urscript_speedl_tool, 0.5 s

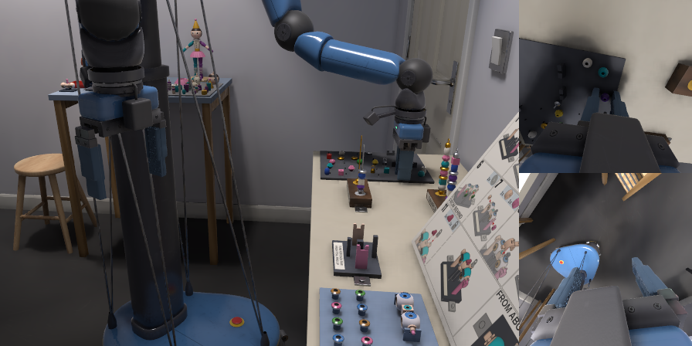R -186 235 604, 0 100 0, -61 0 -80, 94. L 333 384 1006, 0 100 0, -13 0 -99, 24. Base. Camera 403, 0 36 93, 100 1 0

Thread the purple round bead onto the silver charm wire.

speedl(in_tool([0.000, 0.000, 0.000, 0.00, 0.00, 0.00]), a=5) # right
rq_move(0) # right
speedl(in_tool([-0.002, 0.002, -0.029, 0.00, 0.00, 0.00]), a=5) # left
rq_move(255) # left
set_base([0.000, 0.000, 0.000])
